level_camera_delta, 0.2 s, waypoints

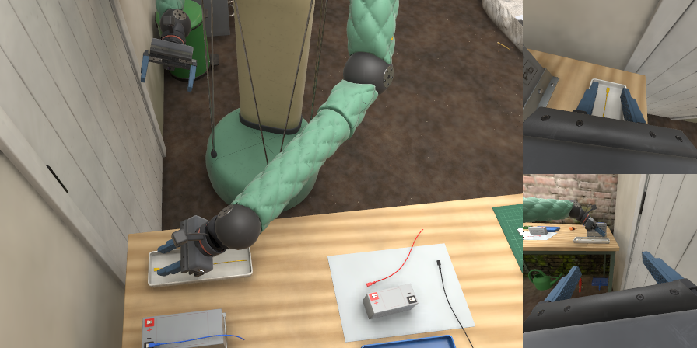R -245 809 806, -1 7 -100, -96 -29 -1, 110. L -207 873 337, -79 61 -9, -12 0 99, 41. Base. Camera 1749, 0 84 54, 100 0 0

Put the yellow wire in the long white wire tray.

R501500500 L545470506500500500510 B500500500
